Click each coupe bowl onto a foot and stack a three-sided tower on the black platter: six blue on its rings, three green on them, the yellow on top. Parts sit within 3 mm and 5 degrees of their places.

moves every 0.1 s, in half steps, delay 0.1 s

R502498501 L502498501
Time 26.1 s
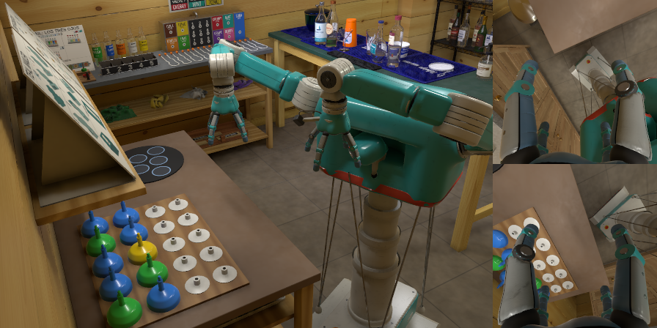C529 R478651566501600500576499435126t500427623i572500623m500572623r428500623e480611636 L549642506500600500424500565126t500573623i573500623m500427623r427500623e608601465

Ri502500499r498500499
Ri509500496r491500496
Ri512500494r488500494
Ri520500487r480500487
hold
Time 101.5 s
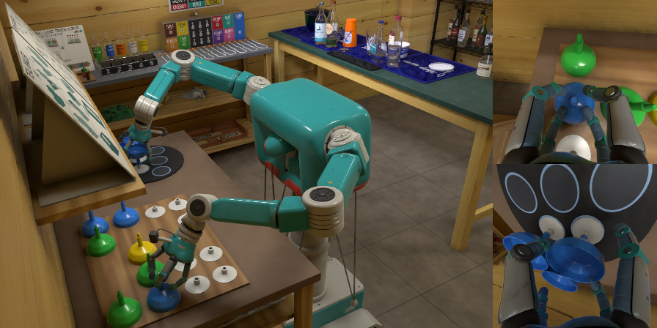C529 R385694629461588526444500417076t500452623i575500622m500542623r424500622e432631680 L438701460446577466417455532034t500524623i524500623m500476623r476500623e538654462

L500500500t500494500i496500501m500506500r505500500
Rt500508499m500489498 Lt500494500i496500500m500506500r505500500
Rt500503500m500496500 Lt500494500i495500500m500506500r505500500
Rt500499500m500501500 Lt500494500i494500500m500506500r505500500
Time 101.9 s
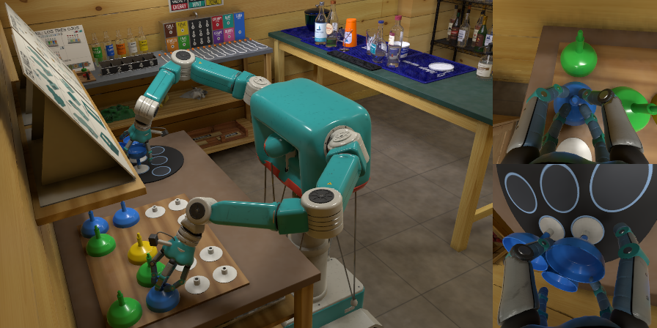C529 R385694629461588526444500417076t500452623i575500622m500542623r424500622e432631680 L437702460445577466417455532019t500516624i520500623m500483624r482500623e537655462

Rt500498500m500502500 Lt500499500i495500500m500506500r505500500
Rt500497501m500503500 Lt500500499i495500500m500501499r505500500
Rt500496501m500504500 Li494500500m500501499r506500500
Rt500491500i509500495m500513500r490500495 Lt500495498i497500499m500505498r503500499
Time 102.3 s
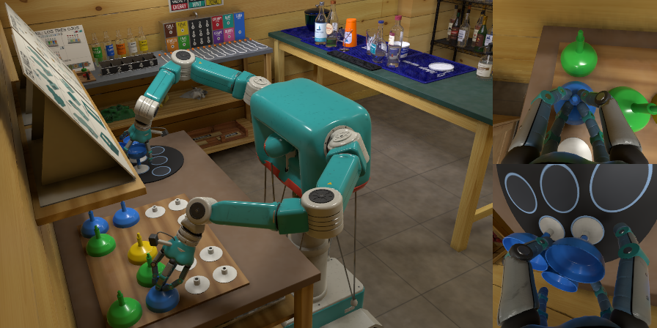C529 R385694629461588526444500417082t500450624i575500622m500544623r424500622e432631680 L437702460446577466417455532014t500514624i515500624m500487624r487500624e537655462

Ri515500492r488500493 Lt500492497i492500495m500510496r507500496
Rt500495499i514500492m500508500r489500493 Lt500490496i489500493m500512495r509500494
Rt500500499i509500494r490500493
Rt500502500i508500494r490500493 Li488500494m500512494r509500495
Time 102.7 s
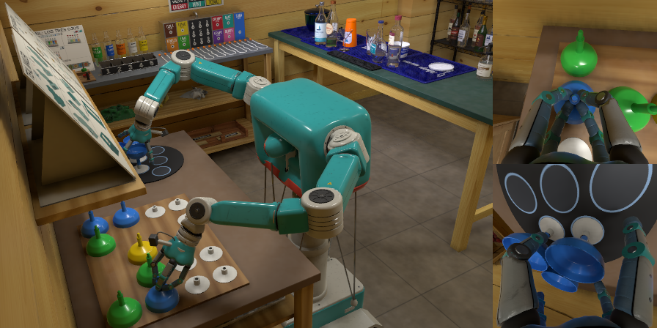C529 R386694629461589526444500417102t500441623i589500614m500556623r413500616e432631680 L437702460446577466417455532012t500513624i514500623m500488624r489500623e537655462

Rt500502500 Lt500490495i487500493m500513493r509500495
Lt500489494i486500492m500514492r510500494
Ri502500498r499500499 Li485500492m500515492r511500494
Rr498500498
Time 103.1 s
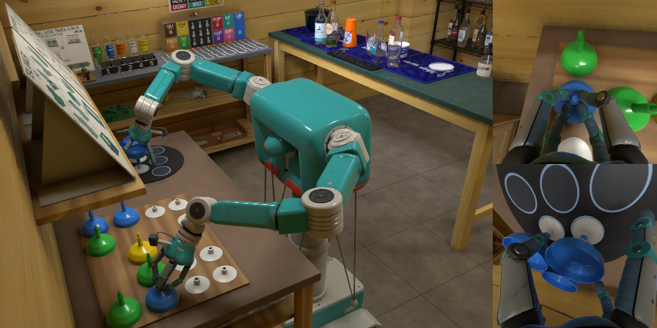C529 R385694629461588526444500417100t500443623i595500610m500556623r405500610e432631680 L437702460446577466417455532011t500513624i514500623m500488624r489500622e537655462

Ri501500499 L500496500
R502492501 L502488501m501515492
R502482501 L505476504
R510464495 L516458509
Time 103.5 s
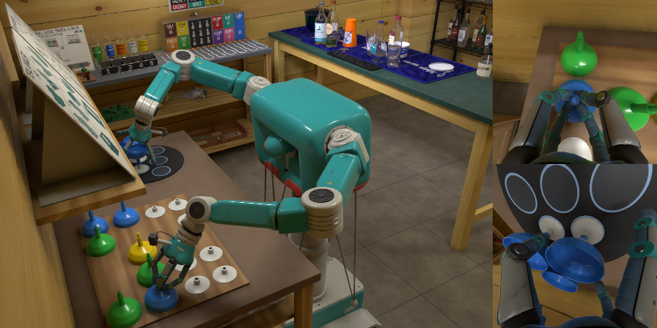C529 R385694629461589526444500417100t500443623i596500608m500556623r405500610e432631680 L437702460446577466416455532010t500513624i513500623m500489623r489500622e537655462

R519446487498502501500e508472494 L526444516502500501500
R532436470489508501500 L534442533512496502500
R541436454480514503500 L535446550524494503500
R548448437467522505500 L525456564541490504500m501513493
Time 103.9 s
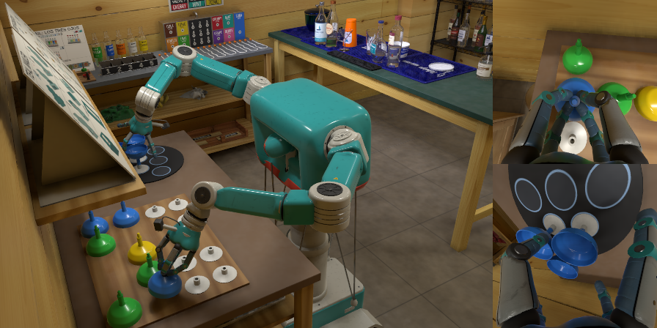C529 R389684625462589524442497418100t500443623i596500608m500556623r405500610e434626680 L442691464446578468417453529010t500513623i513500623m500489623r490500622e542650461

R552460424457530504500 L511462574555486504500e504488499
R552468415448532501500 L501466582563484504500e498496499
R553472413442528497500 L493468586569484506500m501513493e496504501
R553474413440520492500 L489468585571482507500m501513493e491516502
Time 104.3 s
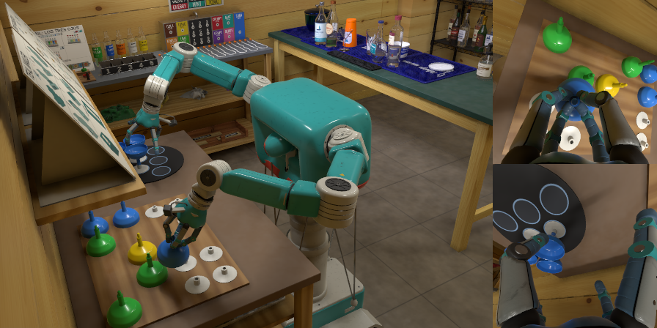C529 R400675608461592503428472437100t500443623i596500608m500556623r406500610e434623677 L446683481445583495416445501010t500513623i513500623m500489623r490500622e544647461

R551474413439512488500e500504508 L489466585569482506500m501513493e494520500
R550474417441500482500e497514512 L491470585569484506500m502513493r510501495
R550474415442488479500e495520511 L489468585571484507500m502513493
R548476414444476477500 L489470585571482507500m502513493r510501495
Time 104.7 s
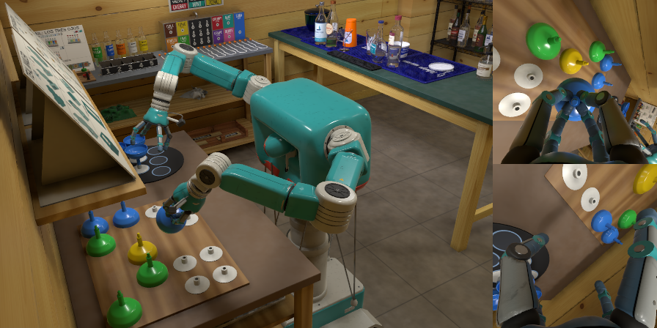C529 R411669588468588465420455461100t500443623i596500608m500556623r406500610e434624678 L443676500441574530421453461010t500513623i513500623m500489623r490500622e543651461

R549474412451468477500 L489470585569482506500i486501492m502513493r510501495
R548476416454464478500 L491472585567484505500i486501492m502513493r510501495
R543478419458462479500 L493474581565484507500i486501492m502513493r510501495
R534480433467466484500 L493478567555486506500i486501493m502513493r510501495
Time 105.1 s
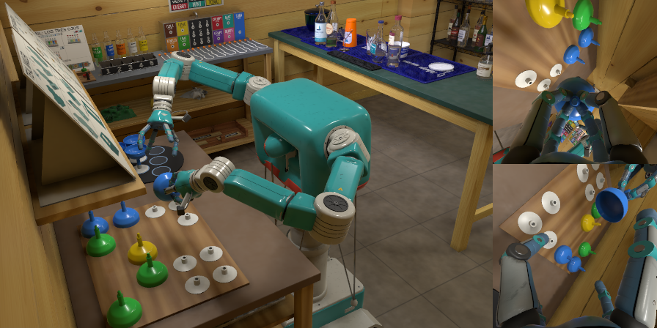C529 R422664567493571430420454461100t500443623i596500608m500556623r406500610e431632676 L441670520433549556429480432010t500513623i513500623m500489623r490500622e542659461

R527484450476472489500 L496482549541490504500i486501493m502513493r510501495
R517490470487484494500 L499488531524494503500i486501493m502513493r510501495
R510494488495492496500 L502492515510498501500i486501492m502513493r510501495
R505496497 L503496505504500501500i486501492m502513493r510501495
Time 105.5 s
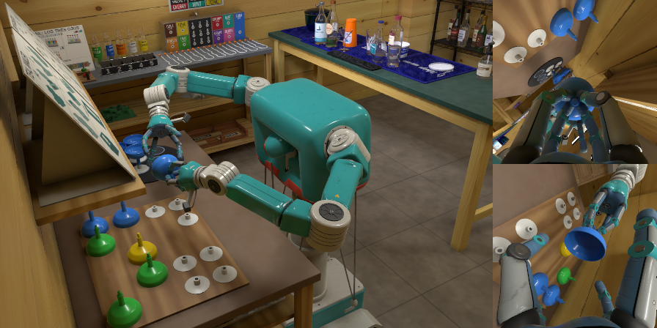C529 R428661555515557419424453454100t500443623i596500608m500556623r406500610e427642669 L440666531427528562436501424010t500513623i513500623m500489623r490500622e541664462

Li486501492m502513493r510501495
Li486501492m502513493r510501494
Li486501492m502513493r510501494
Li486501493m502513494r510501495
Li486501493m502513493r509501495
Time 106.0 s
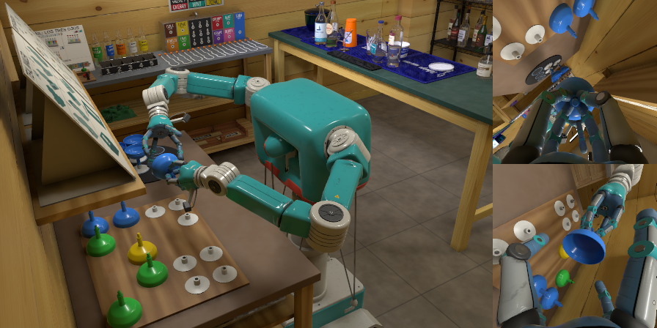C529 R428661554516556419425454453100t500443623i596500608m500556623r406500610e427643669 L440666532427526563436502424010t500513623i513500623m500489623r490500622e541665462

Li486501493m502513493r509501495
Li486501492m502513493r510501495 B497500506
Li486501492m502513493r510501495 B492500517
Li486501492m502513493r509501495 B487500531
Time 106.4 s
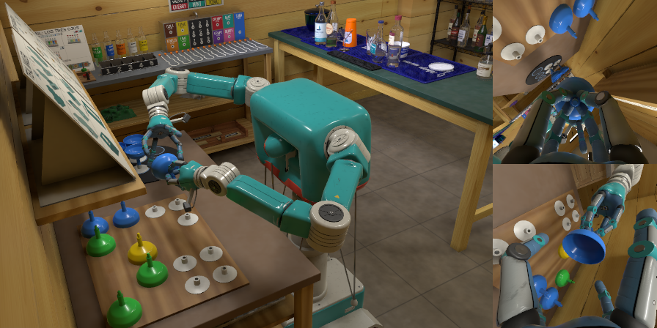C529 R428661554517556419425454453100t500443623i596500608m500556623r406500610e427643668 L440666531426527562436502423010t500513623i513500623m500489623r490500622e542665462

R506496500 Li486501493m502513493r510501495 B482500542
Li486501493m502513493r510501495 B477501554
R502498499 L502496499t500492496i490501494m502509495r505501497 B473502564
L504496499500498500500i490501494m502509495r505501497 B470503576
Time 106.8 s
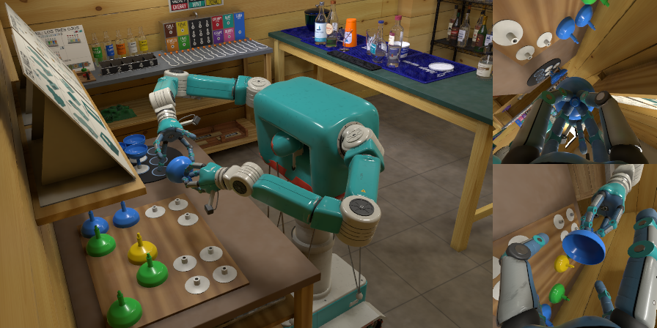C529 R441661547525556421430454445100t500443623i596500608m500556623r406500610e427643661 L454666526420527554444502417010t500513623i513500623m500489623r490500622e562665467

Li489501494m502509495r505501497 B468504587
R502496499 Li489501495m502509496r506501497 B466505598
Li489501495m502509496r506501498 B466507602
L502496501i489501495m502509496r506501498 B468509599
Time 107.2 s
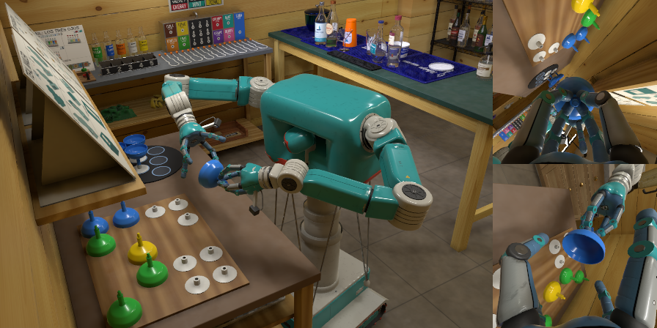C529 R463661538539556427441454434100t500443623i596500608m500556623r406500610e430643647 L481666519412527539461502408010t500513623i513500622m500489623r489500622e598664481

Li489501494m502509495r506501497 B470511596
Li489501494m502509495r506501497 B473513592
Li489501494m502509495r506501497 B477515583
Li489501495m502509496r506501497 B481517575
